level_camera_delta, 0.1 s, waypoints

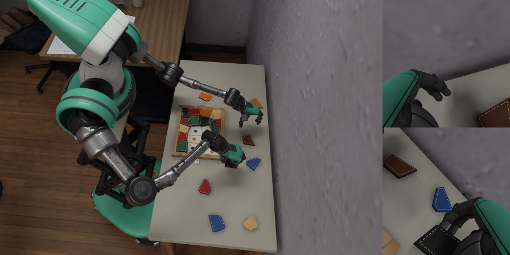R 170 1123 679, -5 100 -1, 99 5 12, 44, tips 15 17 124, 24 76 125, 6 76 125, -10 41 58, -22 40 53. L 277 1123 885, 1 100 -1, -96 0 -30, 69, tips 15 -5 125, 24 -88 126, 6 -89 125, -10 -40 66, -21 -40 59. Base. Camera 1196, 0 79 61, 100 0 0

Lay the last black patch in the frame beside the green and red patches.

R445497538500498505485t499507499i500497500m500496499r499501499l501499500 L501500500499500500499i500500500m500500500r500500500l500500499 B500500500
